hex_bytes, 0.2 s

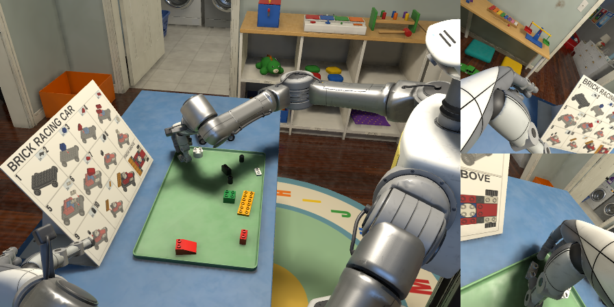R -140 681 988, 0 100 0, -46 0 89, 20, tips 16 26 122, 17 76 123, 7 47 80, -11 43 71. L -275 464 407, 2 40 92, 96 -26 9, 104, tips 9 10 133, 25 -112 135, 6 -113 135, -11 -113 131. Camera 1459, 1 56 83, 100 -2 0

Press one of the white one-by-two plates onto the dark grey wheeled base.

8027FF821800800800CF8800800800800800800800800800800800800800800800800800800000800800800800800800800800800800800800
